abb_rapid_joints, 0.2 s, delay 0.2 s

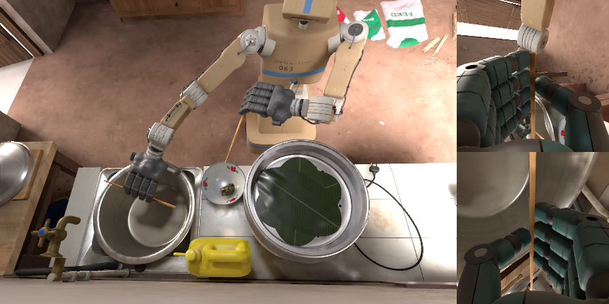R joints 62 59 61 25 -76 -3, 786 -684 226, 60 -45 -66, 75 2 66, 1, tips 0 -16 180, 43 11 183, 14 11 183, -14 11 183, -43 11 183. L joints 86 -5 77 82 -102 -25, 487 -246 380, -41 -82 -40, 0 43 -90, 2, tips 0 15 180, 43 -13 183, 14 -13 183, -14 -13 183, -43 -13 183. Torso joints 204. Camera 1050 -267 1137, -43 -7 -90, -1 100 -7
T_ROB_R: MoveAbsJ [62.5,59.0,60.8,25.0,-75.8,-2.9], vmax, fine, tool0;
T_ROB_R: g_MoveTo 1.2;
T_ROB_R: Set_thumb [0.0,-16.0,180.1];
T_ROB_R: Set_index [42.7,10.9,183.2];
T_ROB_R: Set_middle [14.2,10.9,183.2];
T_ROB_R: Set_ring [-14.2,10.9,183.2];
T_ROB_R: Set_little [-42.7,10.9,183.2];
T_ROB_L: MoveAbsJ [86.3,-5.2,77.0,82.4,-101.8,-25.2], vmax, fine, tool0;
T_ROB_L: g_MoveTo 1.8;
T_ROB_L: Set_thumb [0.0,15.0,179.7];
T_ROB_L: Set_index [42.7,-12.6,182.6];
T_ROB_L: Set_middle [14.2,-12.6,182.6];
T_ROB_L: Set_ring [-14.2,-12.6,182.6];
T_ROB_L: Set_little [-42.7,-12.6,182.6];
Set_torso [204.3];

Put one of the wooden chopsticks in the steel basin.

T_ROB_R: MoveAbsJ [63.0,57.8,58.5,24.1,-75.0,-3.6], vmax, fine, tool0;
T_ROB_R: g_MoveTo 0.5;
T_ROB_R: Set_thumb [0.0,-0.1,173.1];
T_ROB_R: Set_index [42.7,2.2,179.3];
T_ROB_R: Set_middle [14.2,2.2,179.3];
T_ROB_R: Set_ring [-14.2,2.2,179.3];
T_ROB_R: Set_little [-42.7,2.2,179.3];
T_ROB_L: MoveAbsJ [86.3,-5.2,77.0,82.1,-101.9,-25.4], vmax, fine, tool0;
T_ROB_L: g_MoveTo 0.0;
T_ROB_L: Set_thumb [0.0,-1.9,171.9];
T_ROB_L: Set_index [42.7,-14.8,184.7];
T_ROB_L: Set_middle [14.2,0.3,176.6];
T_ROB_L: Set_ring [-14.2,0.3,176.6];
T_ROB_L: Set_little [-42.7,0.3,176.6];
